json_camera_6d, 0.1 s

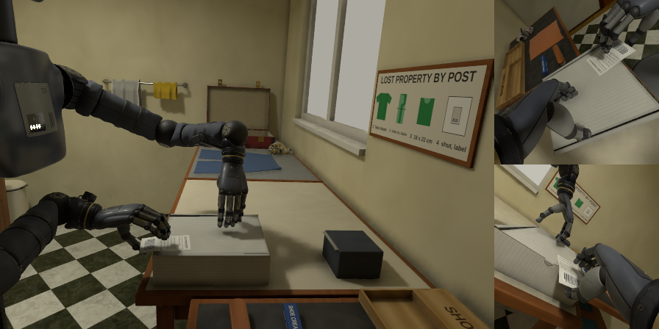R -218 177 753, 61 75 23, 79 -61 -8, 53, tips 15 13 124, 21 80 125, 4 80 125, -13 81 122, -28 83 109. L -69 130 871, -18 91 38, -13 -41 90, 79, tips 15 0 124, 21 -94 126, 4 -94 125, -12 -94 121, -27 -94 108. Base. Camera 442, 5 -97 -23
{"right": {"position": [-0.218, 0.177, 0.753], "rotation": [-0.082, -0.233, 0.969, 0.786, -0.614, -0.081], "gripper": 0.053, "thumb": [0.015, 0.013, 0.124], "index": [0.021, 0.080, 0.125], "middle": [0.004, 0.080, 0.125], "ring": [-0.013, 0.081, 0.122], "little": [-0.028, 0.083, 0.109]}, "left": {"position": [-0.069, 0.130, 0.871], "rotation": [-0.975, -0.112, -0.190, -0.129, -0.408, 0.904], "gripper": 0.079, "thumb": [0.015, 0.000, 0.124], "index": [0.021, -0.094, 0.126], "middle": [0.004, -0.094, 0.125], "ring": [-0.012, -0.094, 0.121], "little": [-0.027, -0.094, 0.108]}, "base": [0.000, 0.000, 0.000]}

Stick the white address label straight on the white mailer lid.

{"right": {"position": [-0.218, 0.178, 0.754], "rotation": [-0.091, -0.235, 0.968, 0.777, -0.625, -0.079], "gripper": 0.053, "thumb": [0.015, 0.013, 0.124], "index": [0.021, 0.080, 0.125], "middle": [0.004, 0.080, 0.125], "ring": [-0.013, 0.080, 0.122], "little": [-0.028, 0.083, 0.109]}, "left": {"position": [-0.083, 0.129, 0.872], "rotation": [-0.975, -0.113, -0.190, -0.129, -0.408, 0.904], "gripper": 0.079, "thumb": [0.015, 0.000, 0.124], "index": [0.021, -0.094, 0.126], "middle": [0.004, -0.094, 0.125], "ring": [-0.012, -0.093, 0.122], "little": [-0.028, -0.095, 0.107]}, "base": [0.000, 0.000, 0.001]}
